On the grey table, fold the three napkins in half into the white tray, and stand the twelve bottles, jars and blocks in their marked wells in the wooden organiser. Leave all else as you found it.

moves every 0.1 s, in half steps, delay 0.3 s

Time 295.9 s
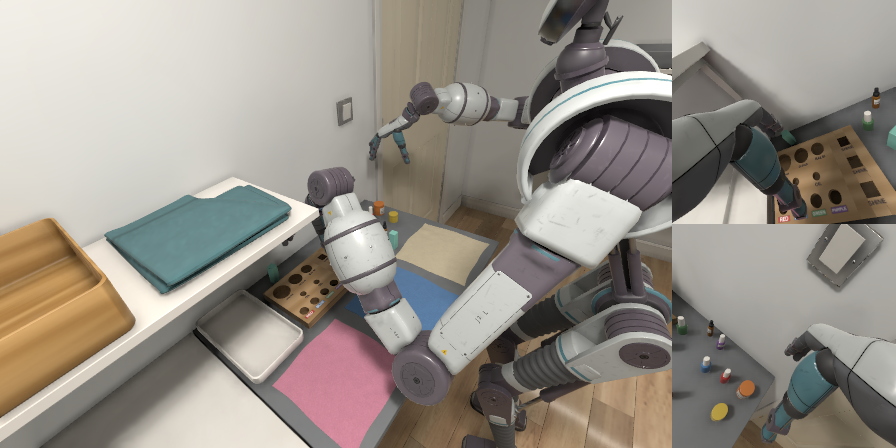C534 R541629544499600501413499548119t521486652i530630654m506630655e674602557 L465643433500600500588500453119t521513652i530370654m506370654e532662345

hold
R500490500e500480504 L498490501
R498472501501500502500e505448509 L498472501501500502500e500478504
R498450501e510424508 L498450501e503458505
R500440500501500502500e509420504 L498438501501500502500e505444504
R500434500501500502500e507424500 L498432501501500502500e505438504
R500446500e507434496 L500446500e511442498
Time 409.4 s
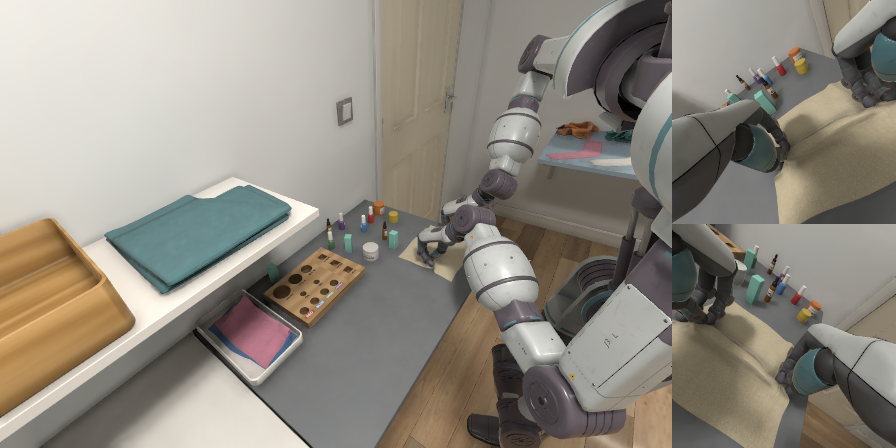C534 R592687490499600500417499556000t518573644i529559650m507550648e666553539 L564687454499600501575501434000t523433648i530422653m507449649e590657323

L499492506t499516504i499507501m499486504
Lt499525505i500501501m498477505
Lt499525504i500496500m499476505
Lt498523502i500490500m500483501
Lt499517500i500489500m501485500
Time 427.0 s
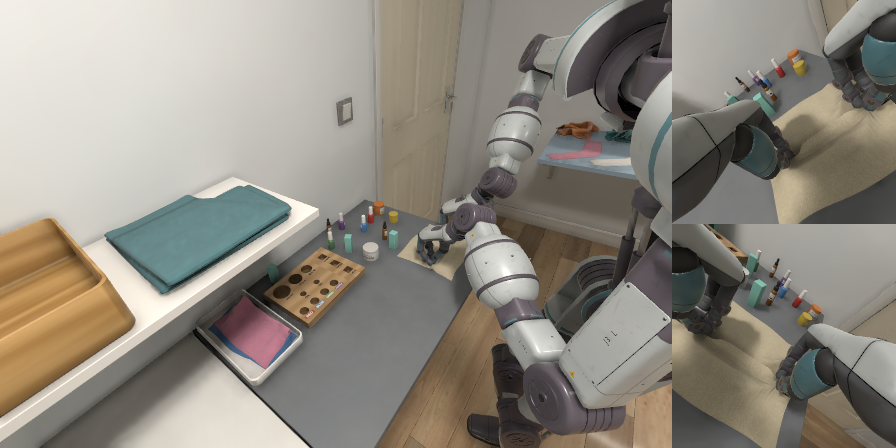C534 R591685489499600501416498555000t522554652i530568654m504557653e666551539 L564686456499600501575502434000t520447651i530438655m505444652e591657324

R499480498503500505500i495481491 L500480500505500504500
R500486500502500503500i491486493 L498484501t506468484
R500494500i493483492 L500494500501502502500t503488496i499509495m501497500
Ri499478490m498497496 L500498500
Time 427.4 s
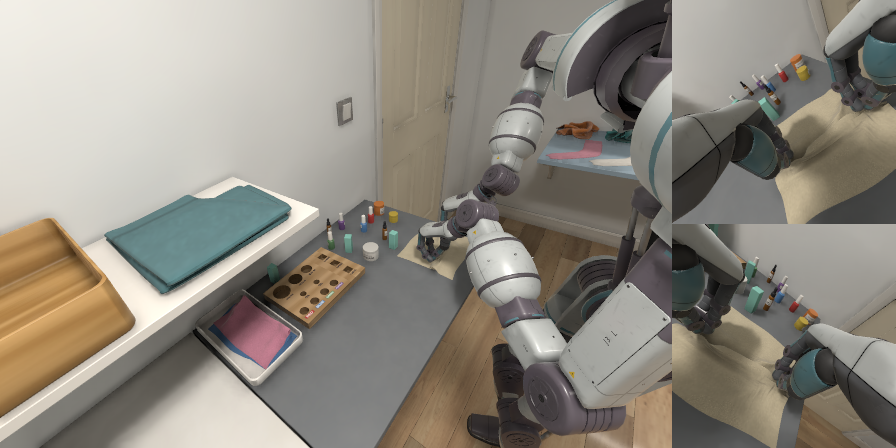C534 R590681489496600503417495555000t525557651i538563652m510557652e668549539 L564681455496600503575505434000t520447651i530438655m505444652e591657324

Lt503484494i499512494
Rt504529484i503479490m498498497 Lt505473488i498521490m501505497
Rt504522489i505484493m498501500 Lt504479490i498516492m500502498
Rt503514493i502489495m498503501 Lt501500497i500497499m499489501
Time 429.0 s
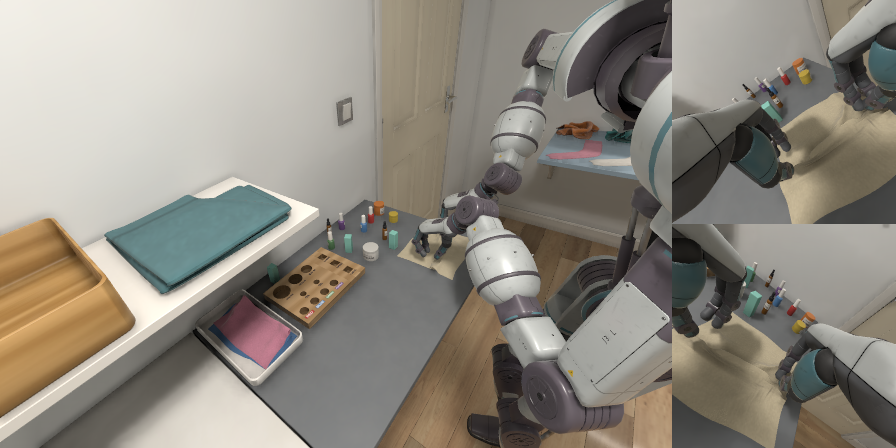C534 R590680489495600503417494555000t521561648i534567653m504560652e668549539 L563679456497600503575504434023t521463653i530420655m505421655e591657325

Rt500492502i498502501m501503502 L497502502t500511500i500489500m500489500
Rt499488503i499504501m500505502 L496502500499500498500t500511500i500489500m500489500
Rt499488503i500504501 L498502501t501511500i500489500m500490500
Rt498489503i500502501 L498502501
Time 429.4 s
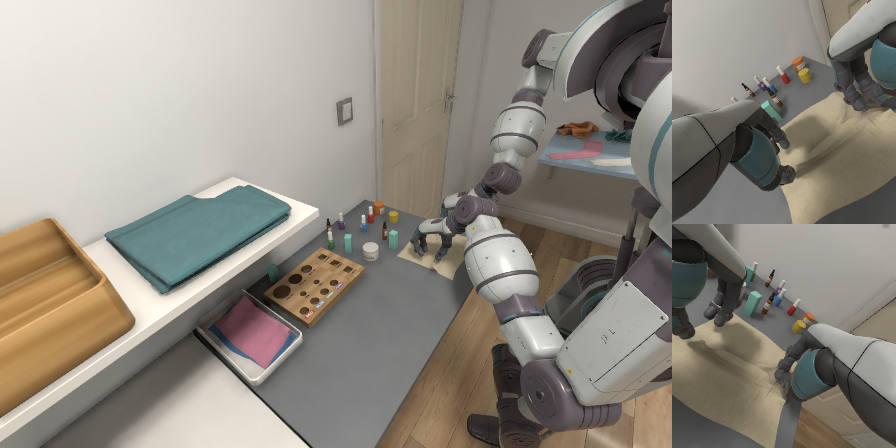C534 R590680489495600503417494555000t521562647i532568654m505560652e668549539 L563680456498600502575503434040t521472653i530412655m506412655e590657325

Ri500499500m500502501
Rt499488502i499499500m500501501 Lt500501500
Rt500493502i499495500
Ri499495500m501500500
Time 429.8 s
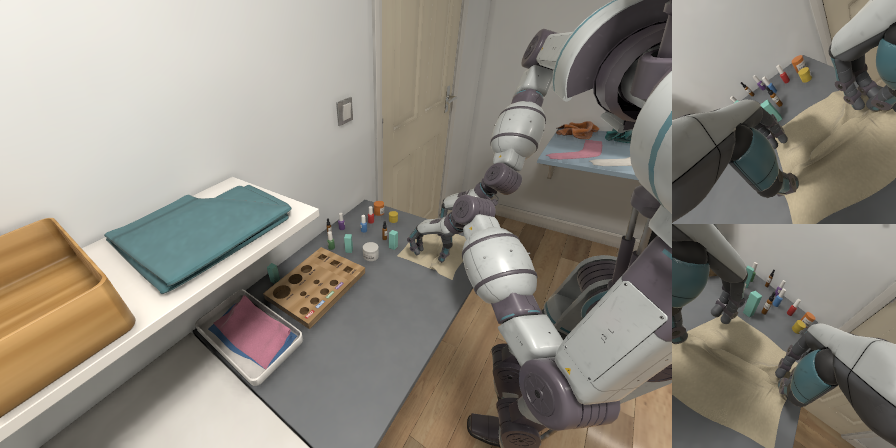C534 R590680489495600503417494555000t520551650i532572656m504564654e668549539 L562680456499600501575502434063t522484653i530400655m506400655e590657326

Rt501499501i499495500
Rt501501501 L500504500
Ri500498499 L500510500
Rt501502501 L500518500499500498500
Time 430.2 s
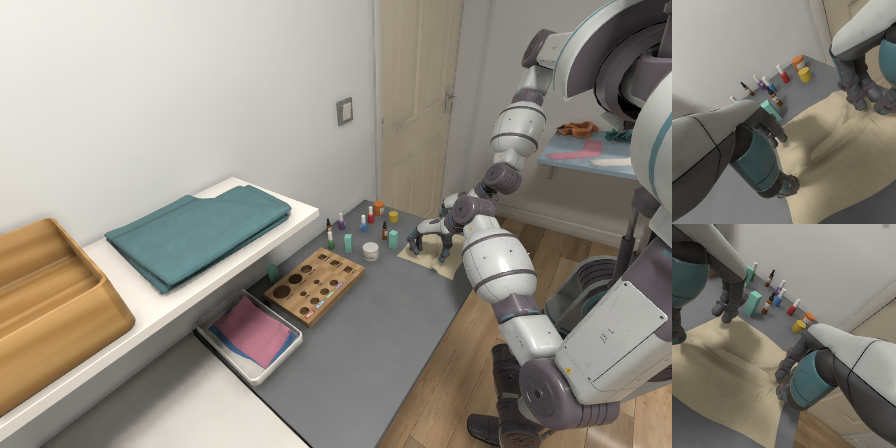C534 R590680489495600503417494555003t519543652i531568656m505565655e668549539 L562680456499600501575502434064t522484653i530400655m506400655e590657326

Rt501503501 L500524500
Rt501504500i499500500 L498524501497500499500
Rt501506500i499499500 L498520501
Rt501508498i499495499m501497499 L501512502
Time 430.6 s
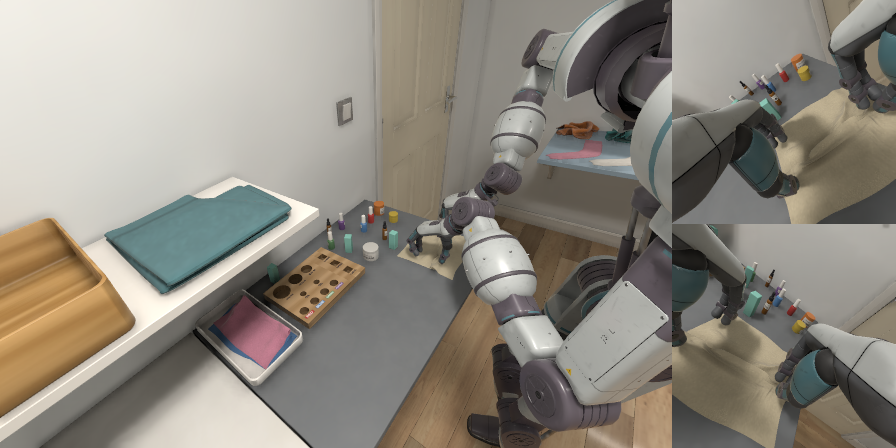C534 R590680489495600503417494555000t520545653i531565655m505565655e668549539 L562683456499600501575501434064t521484653i530400655m506400655e591657325

Rt503521492i499485494m501492496
Rt503525489i499482492m501491495
Rt502517494i499488495m500496498
Rt501508497i500494497m500499500
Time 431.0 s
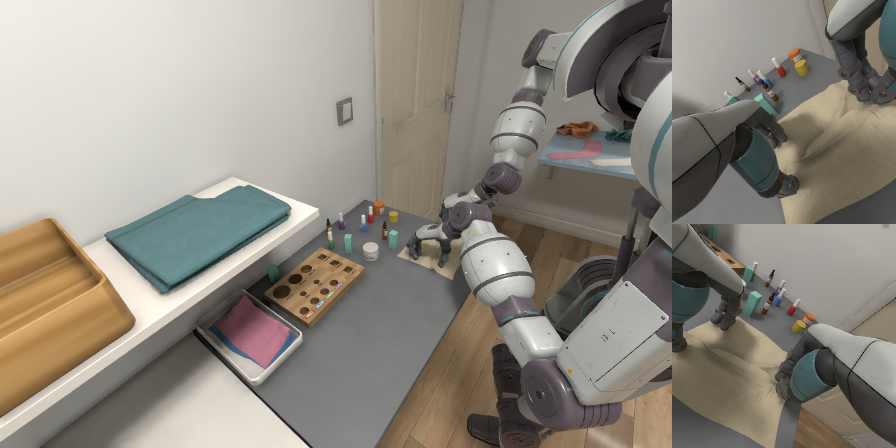C534 R590680489495600503417494555000t521550653i530564655m506563654e668549539 L562686456499600500575500434064t521484653i530400655m506400655e591657325

Rt500500499i500499499m500502501
Rt500498500i501500500m500502501 L500504500
L500506500
L500508500
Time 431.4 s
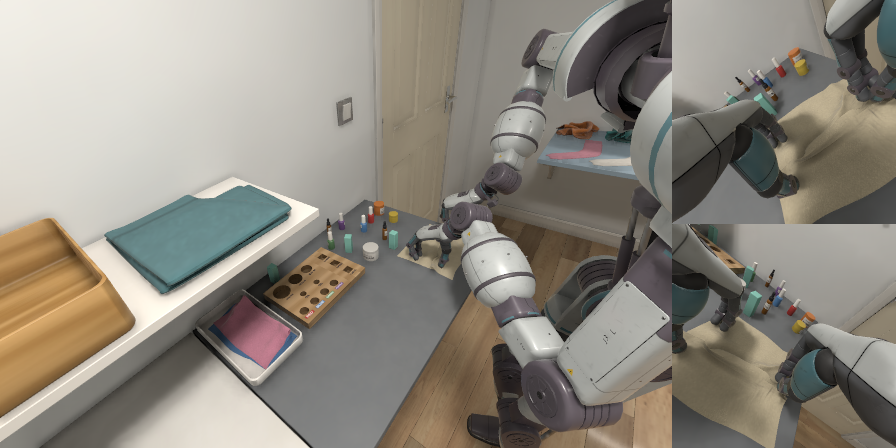C534 R590680489495600503417494555000t521551652i530564654m506562654e668549539 L562686456499600500575500434064t521484653i530400655m506400655e591657325

hold
Rt502514495i499490496m500496498
Rt504527488i498481491m501491495
Rt504530485i498479489m501490494 Lm500499500
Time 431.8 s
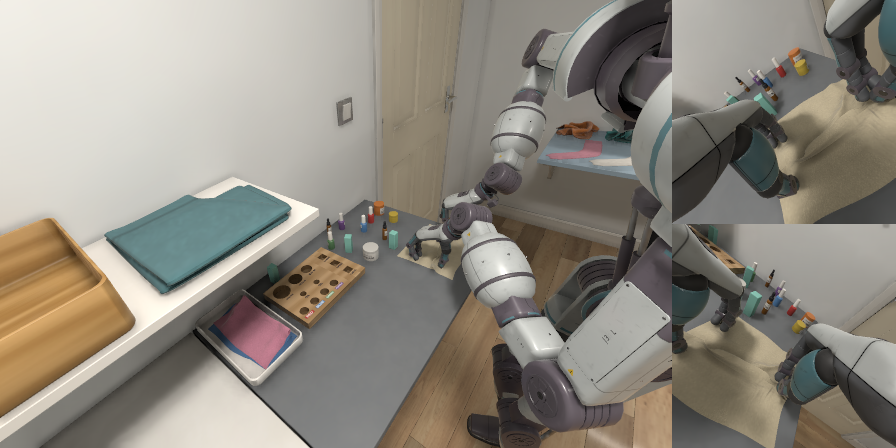C534 R590680489495600503417494555000t520549652i531565655m506563654e668549539 L562686456499600500575501434064t521484653i530400655m506400654e591657325

Rt503521490i497486493m500494497
Rt502513494i497491496m499496498 L500506500m501499500
Rt502506497i500495498m499499499 Li500500499
Rt500498500i499500500m500502501
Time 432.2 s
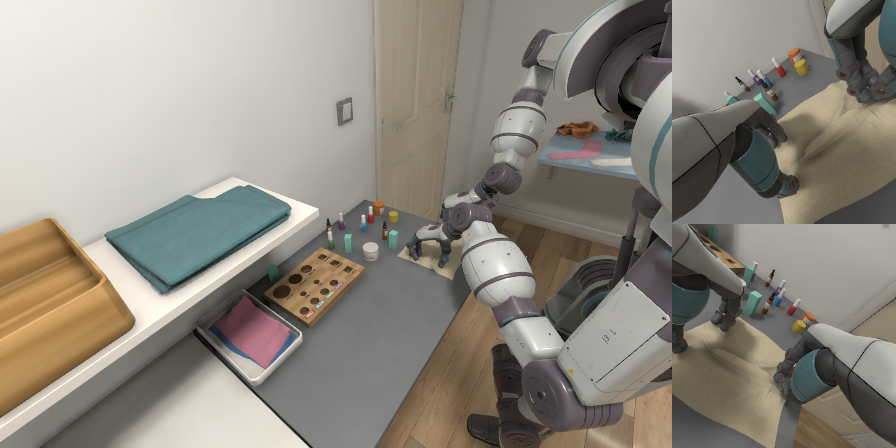C534 R590680489495600503417494555000t520554650i531563654m506561653e668549539 L562686456499600500575501434064t521484653i530400655m506400654e591657325

Rt500495501i500502501m500503502
Ri500502501 Lm500499501
Li500500501
Rt501505499i500496499m500498499 Lt500496500i500504501m500503501
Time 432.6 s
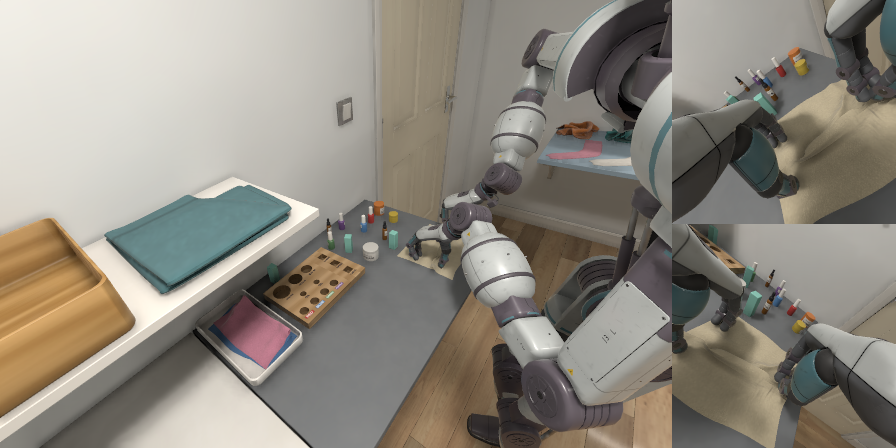C534 R590680489495600503417494555000t519551651i531564654m505563654e668549539 L562686456499600500575500434064t521484653i530400654m506400654e591657326

Rt503520492i499486494m501493496 Lt500493500i500507500m500506500
Rt505532485i498478489m501489494 Lt500489500i500510500m500509500
Rt504524489i498484492m501492496 Lt500488500i500511500m500504500
Rt503516493i500489495m501495497 Lt500488500i500511500m500497500
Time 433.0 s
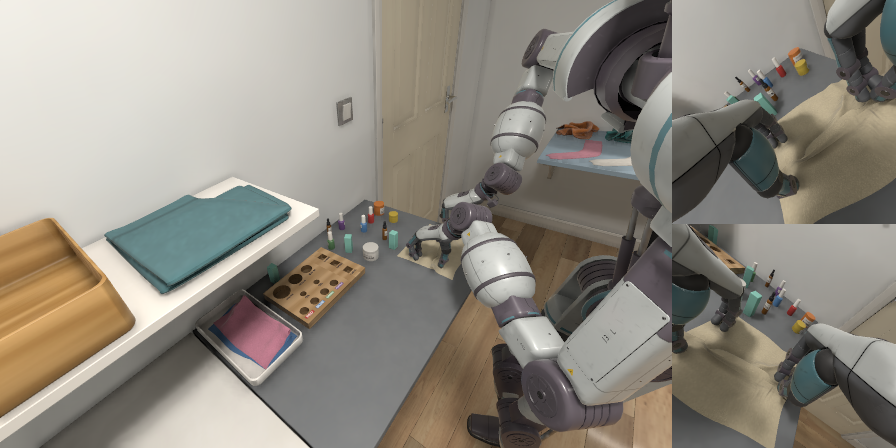C534 R590680489495600503417494555000t520552650i532563654m505562654e668549539 L562686456499600500575501434060t521483653i530403655m506401655e591657325

Rt502508497i499494498m501498499 Lt500488500i500506500
Rt500497501i496504502m500499500 Lt501488500i500506500
Rt500490503i498507503m499502501 Lt501485497i500508498m500508499
Rt500490502 Lt503470492i500518495m500515498
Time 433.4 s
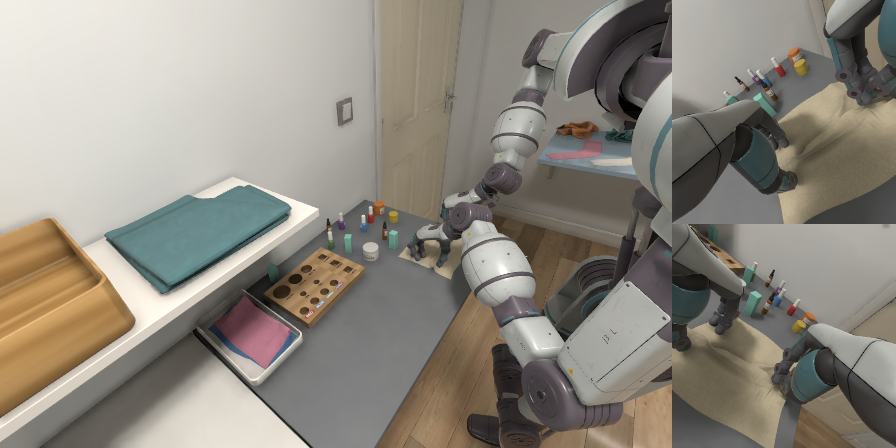C534 R590680489495600503417494555000t520558648i534559653m505563654e668549539 L563686456500600500575500434048t521477654i530415655m506403655e591657326

L496506500t504460486i499524491m500519496
Ri500501500 Li499519493m500514497
Rt502512496i499491496m501496498 L502502499t502483493i500514495m500509498
Rt504527489i498482491m501491495 L502504499t503486495i500514496
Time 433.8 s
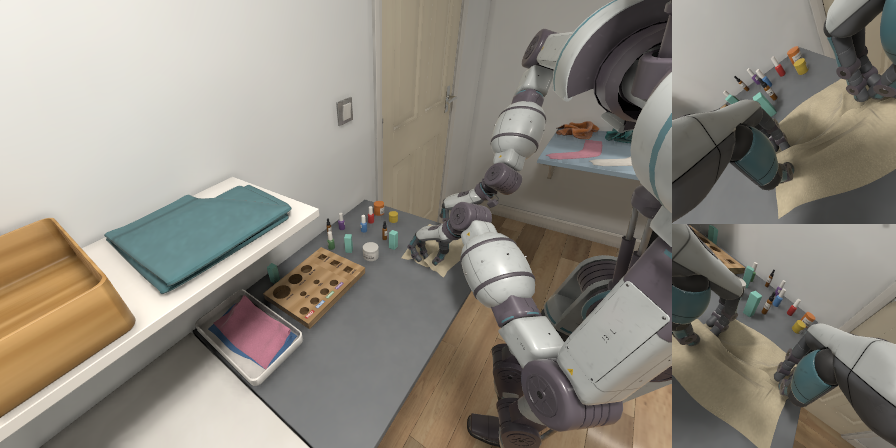C534 R590680489495600503417494555000t519549650i532566656m504565655e668549539 L562687456500600500575500434006t523450648i529431651m506416652e591657326

Rt505532485i498479489m501489494 Lt502490498i500512497m500502501
Rt504522490i497487493m501492496 Lt502495499i500509498m500501501
Rt503511496i499493497m502495498 Lt501500501i500506499m500500501
Rt503503498i501497499m502497499 L500504500t501503502i500504500m500499502
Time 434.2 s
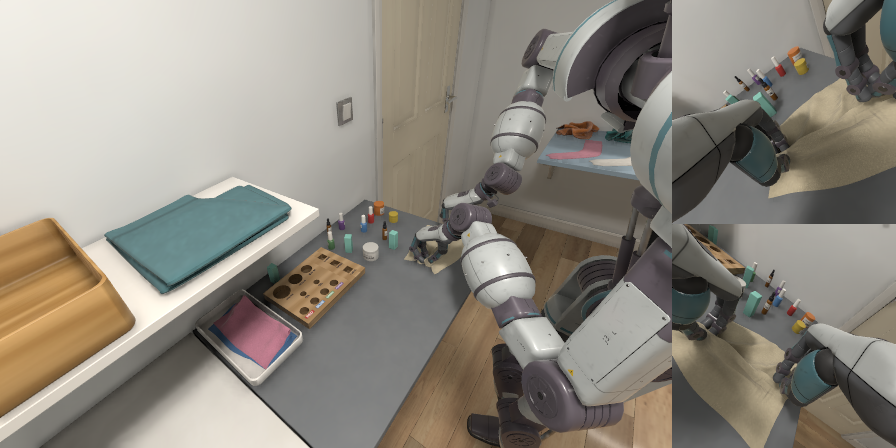C534 R590680489495600503417494555000t518559647i532559652m504562653e668549539 L562687456499600500575501434000t521448648i529431652m506424651e591657325

Rt500499499i497502501m501499499 Lt501506503i500502501m500498502
Rt499486502i499511503m500508500
R498498501t499485504i501512504m500507501
R499498503499500498500t499479505i502518504m499511502 Lt500503501m500501500
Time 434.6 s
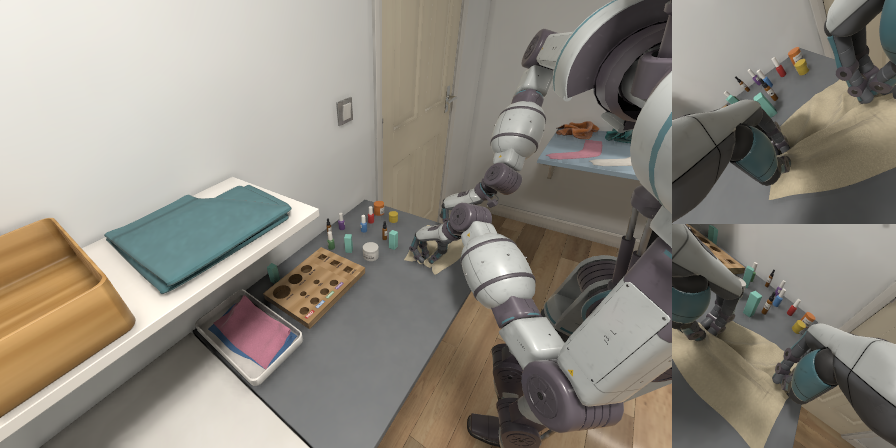C534 R590680489495600503417494555000t519559647i533559652m504563654e668549539 L562687456499600500575501434004t521452651i530433653m506423654e591657325

R499498503t500488503i501510501m500506501 Lt500503501i500499500
R499500503499500498500t501491502i499508500m501507500 Lt500504501
R497500502499500498500t502497501i499503499m501503500
R498500504499500498500t502496501i498504500m501505500 Lm500499501
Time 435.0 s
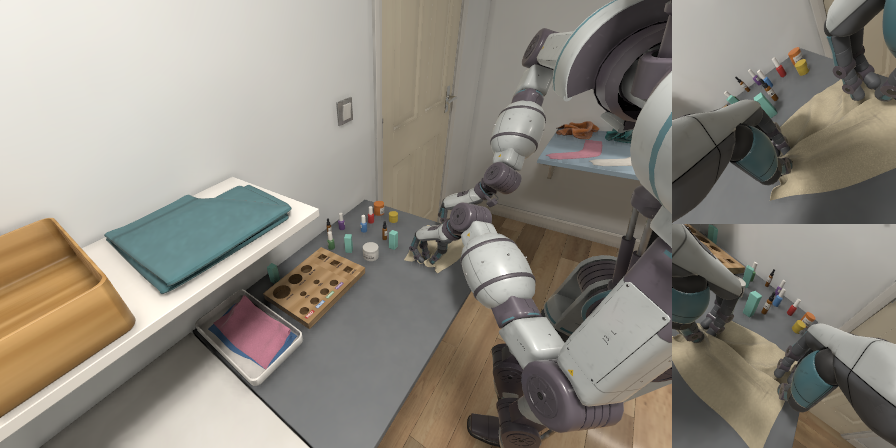C534 R590679490495600503417495555014t518540651i534576656m504574655e668548539 L562687456499600500575501434005t521454652i530433654m506423654e591657325

R499500503499500498500i498503500 Li500499501
R499500503499500498500t501495501i498505500m500506500
R497500502499500498500t501493500i499507499m500508499
R497500502499500498500t501491500i499509499m500510499 Lt500503501
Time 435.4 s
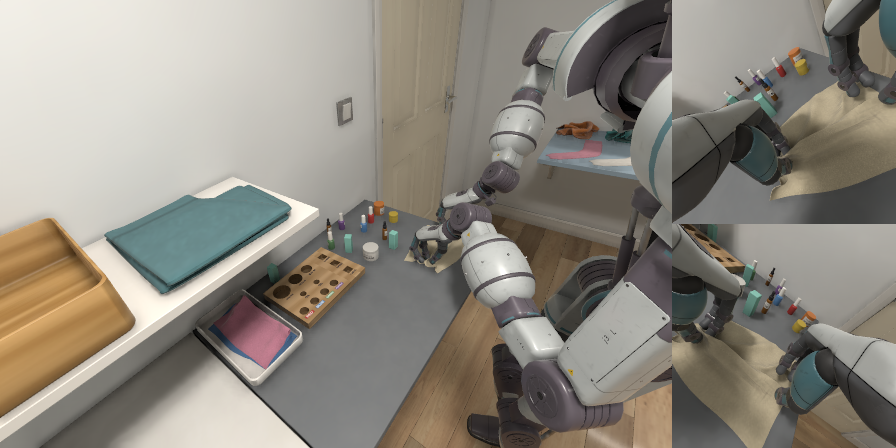C534 R590679490497600502417496555023t520536652i533580656m505579655e668548539 L562687456499600500575501434006t521454651i530433654m506423654e591657325

R498502504499500498500t501489500i499510499m500510500
R498502504499500498500t501490501i499509500m501509501
R497500502499500498500m501506500
R497500502t500497500
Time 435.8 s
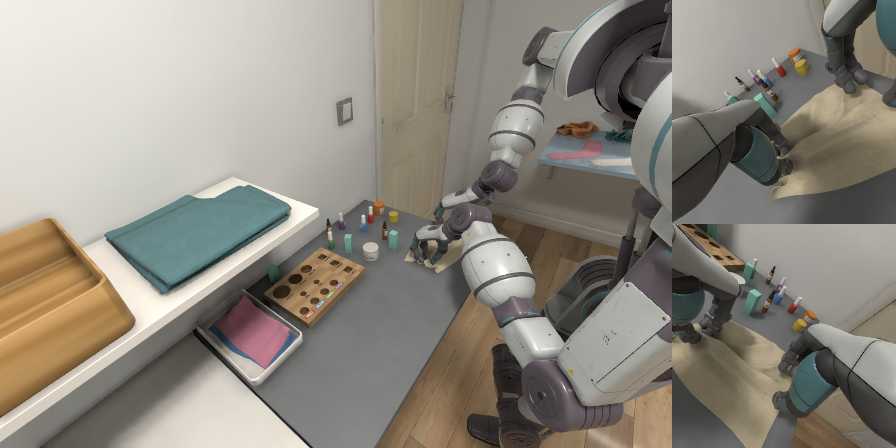C534 R590680491498600501417498555044t521526653i531590655m505591654e668548539 L562687456499600500575501434007t521456652i530433654m506423654e591657325

hold
hold
hold
L500500500
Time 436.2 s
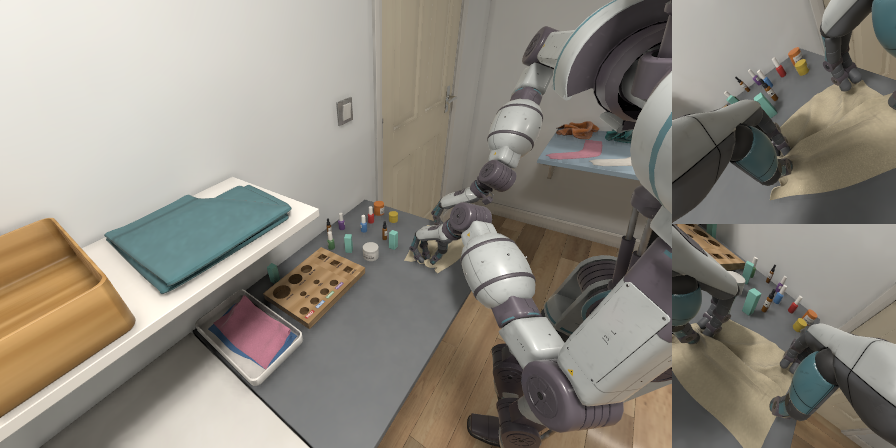C534 R589680491499600501417499555056t521519653i530596655m506596654e668547539 L562686456499600500575501434009t521457652i530433654m506423655e591657325

L502502499t500500501i500501500m500501500
Lt501487497i500508497m500505498
Lt503474490i499517492m500509496
Lt505466484i499522489m501512495
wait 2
Lt505468485i499523489
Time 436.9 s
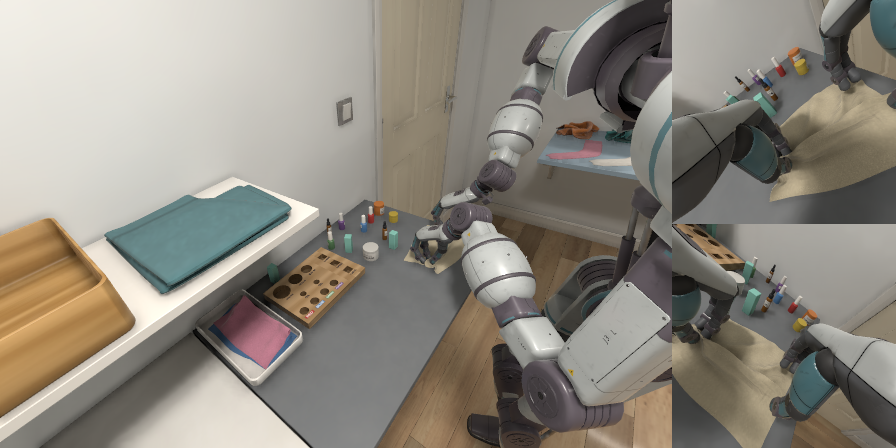C534 R589680491499600501417498555056t521519653i530596655m506596654e668547539 L562687456499600500575500434000t521452652i529435653m506429652e591657325

Li499524489m500508497
hold
Lt504467485
Lm500509497
Li498524489
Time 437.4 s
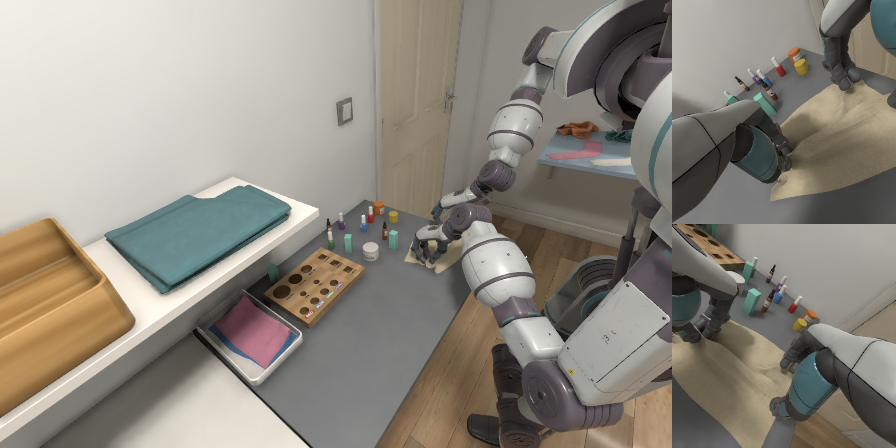C534 R589680491499600501417498555056t521519653i530596655m506596654e668547539 L562687456499600500575501434000t522452652i531435654m506430653e591657325

Li498525489m500509496
Lt505466484i498526488
Lm501509496
hold
Lt505465484
R500504500
R500510500
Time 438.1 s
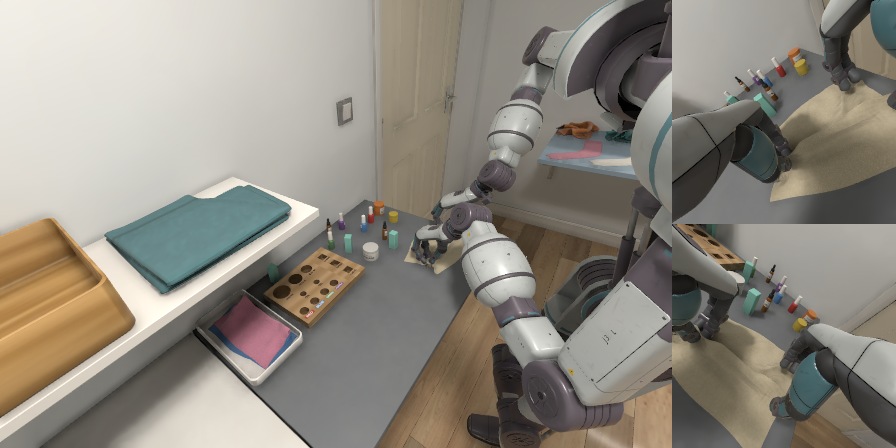C534 R589680491499600501417498555056t521519653i530596655m506596654e668547539 L562686456499600500575501434000t521452652i530435655m506432653e591657325

R499516498499500498500 Li498526488
R499524498
R499526498499500498500
R499520498 Li498527487m500509496
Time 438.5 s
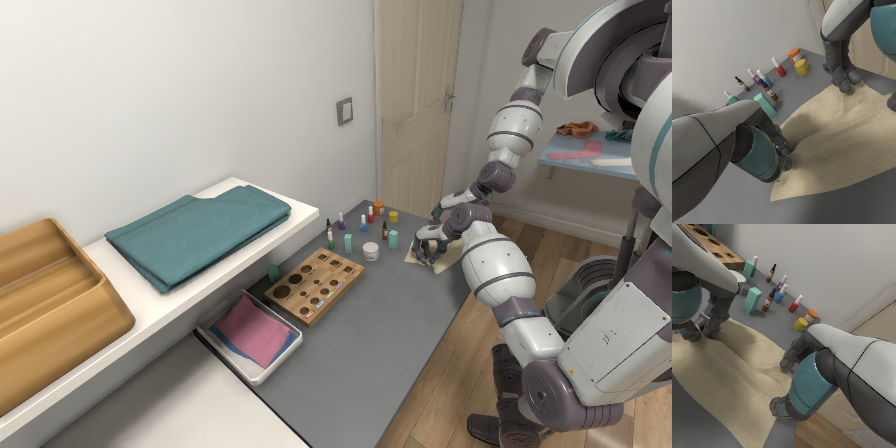C534 R589681491499600501416499555056t521519653i530596655m506596654e667549539 L562686456499600500575501434000t521452652i530435655m507432653e591657325

R500512500 Lt505464483
hold
hold
hold
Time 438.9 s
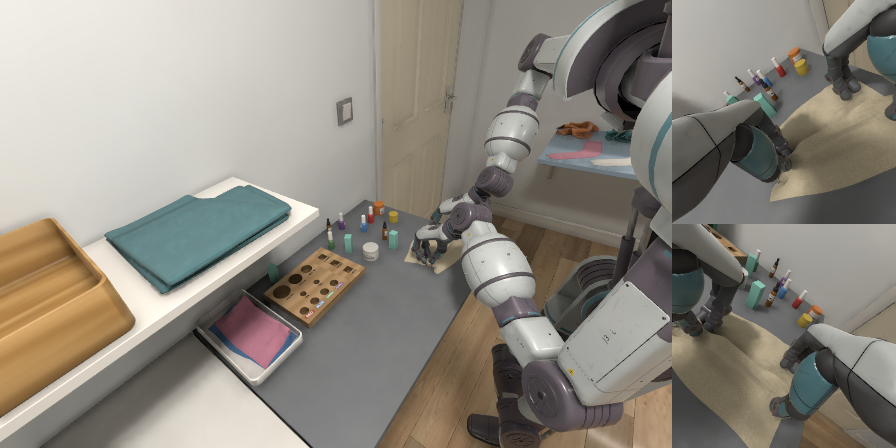C534 R589686490500600500416500555056t521519653i530596655m506596654e666552539 L562686456499600500575501434000t521452652i530436655m506432653e591657325

hold
R500502500
R500504500
R500506500
R500506500
Ri500501500
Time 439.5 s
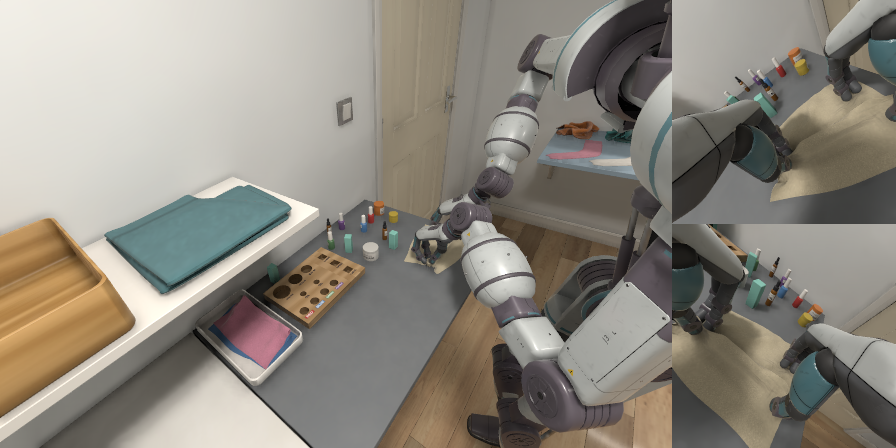C534 R589686490500600500417500555056t521519653i530596655m506596654e666552539 L562686456499600500575501434000t521452652i530436655m506432653e591657325

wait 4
Rt500503500i500497500m500497500
Rt500507500i500493500m500494500
Rt500510500i500490500m500491500
Rt500511500i500488500m500490500
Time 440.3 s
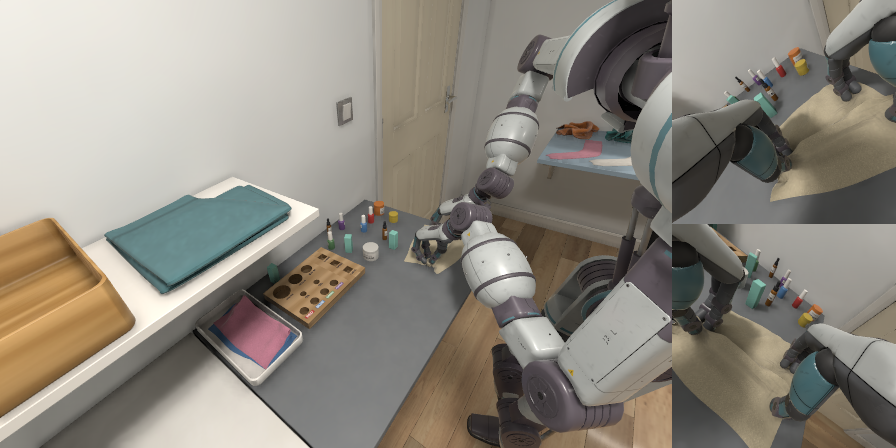C534 R589686490499600501417499555056t521520653i530596655m506596654e666553539 L562686456499600500575501434000t521452652i530436655m506432653e591657325

Rt500503500i500496499m500499500
Rt501517496i500484496m500495498
Rt503530490i500476493m500489496
Rt504535488i500474493m500487496
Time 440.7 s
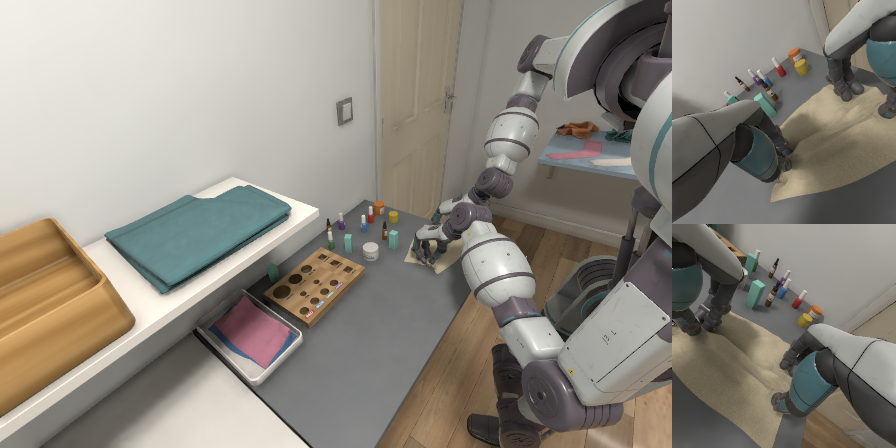C534 R588686491499600501417499555038t521530653i530591655m506586654e665553539 L562686456499600500575501434000t521452652i530436655m506432653e591657325

Rm500490497
Rt502514495i499488497m500493499
R500502500t501510497i499489497m500495500
Rt501505499i499491498m500497501
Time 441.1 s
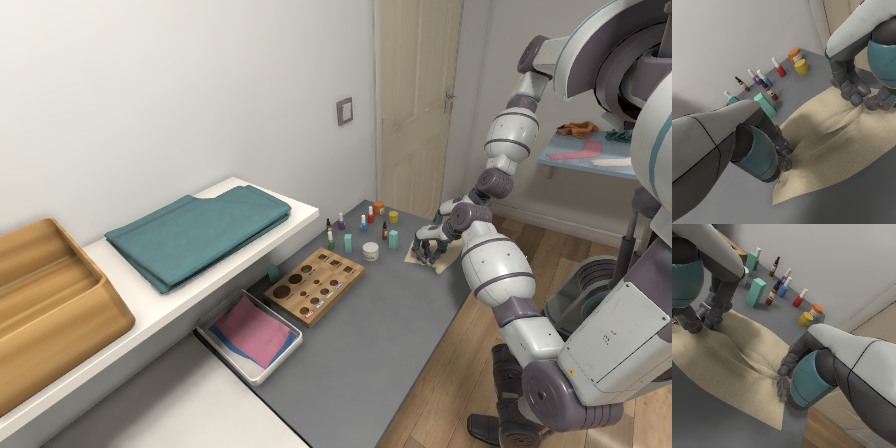C534 R589687490500600500417500555000t523554646i530573651m506576651e665553539 L562686456499600500575501434000t521452652i530436655m506432653e591657325

Rt500501501i500494499m500498501
Rt500496502i500497500m500500501
Rt499494503i500499500m500501501
Rt499494503i500500501m500501501
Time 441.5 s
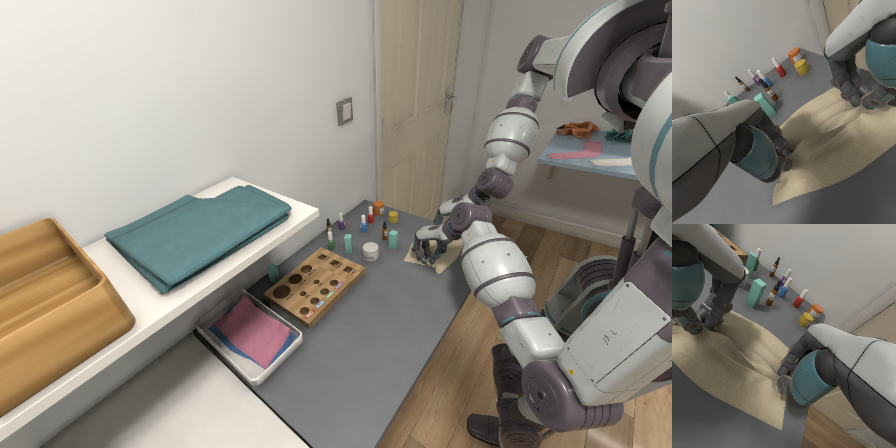C534 R589686490500600500416500555000t523553648i529572652m506572652e665553539 L562686456499600500575501434000t521452652i530436655m506432653e591657325

Rt499494502i500502501m500501501
hold
Rt500496501m500500501
Ri500503501
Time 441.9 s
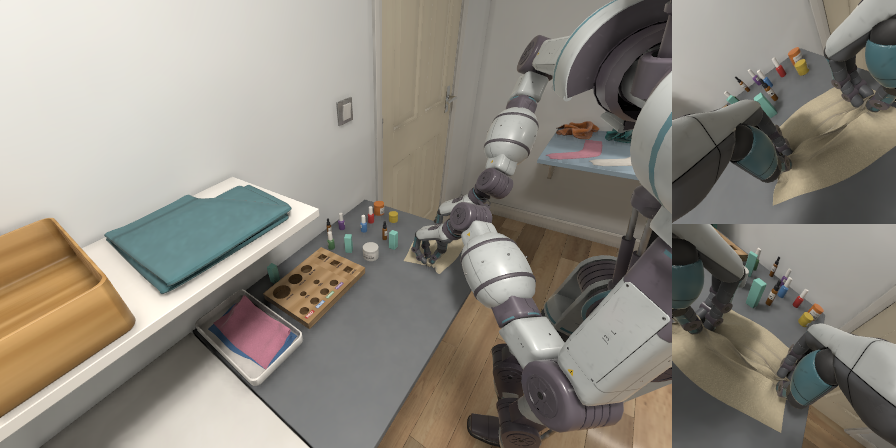C534 R589687490500600500416500555005t522547651i530571653m506573653e665553539 L562686456499600500575501434000t521452652i530436655m506432653e591657325

R500500500t500496502
hold
R500500500i500502501
Rt500502500i500498500m500499500
Rt502514495i500490497m500495498
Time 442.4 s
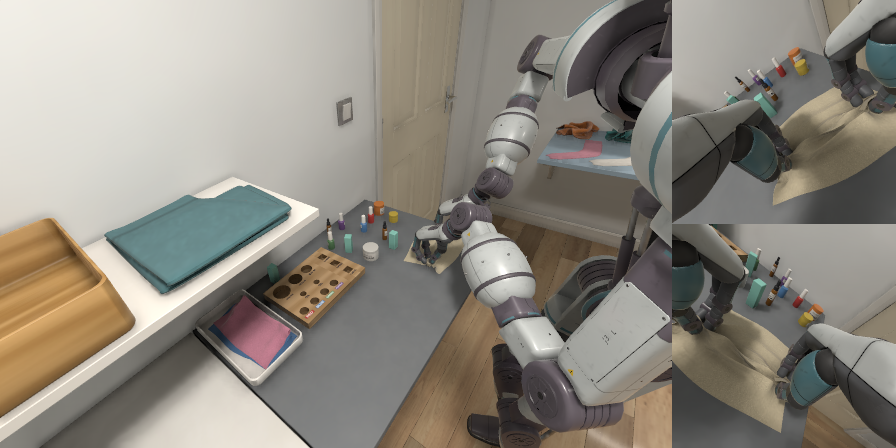C534 R589686490500600500416500555010t521544653i530574654m506573654e665553539 L562686456499600500575501434000t521452652i530436655m506432653e591657325

Rt503527489i500482493m500490496
Rt504531485i499479491m501488495
hold
Rt504529486
Rt505529487
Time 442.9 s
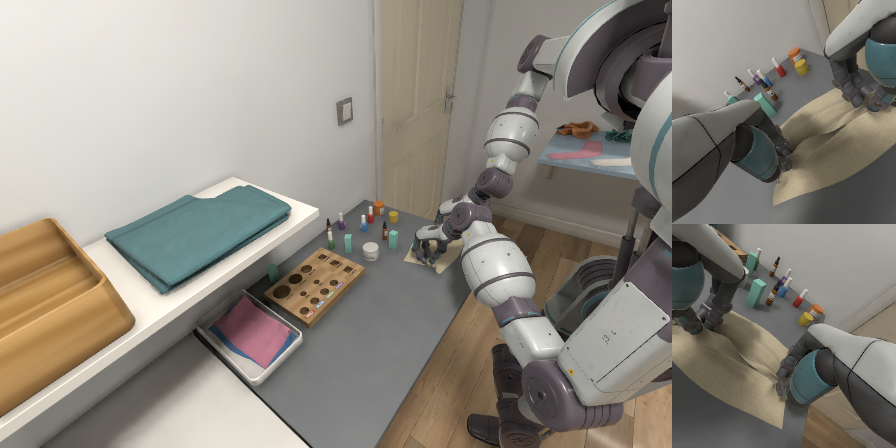C534 R589686490500600500416500555000t522549651i530570653m506570653e665553539 L562686456499600500575501434000t521452652i530436655m506432653e591657325

Ri502478491
Rt505530487m500490496
Rt505530486m500489495
Ri502477490
Rt505531486i502476490
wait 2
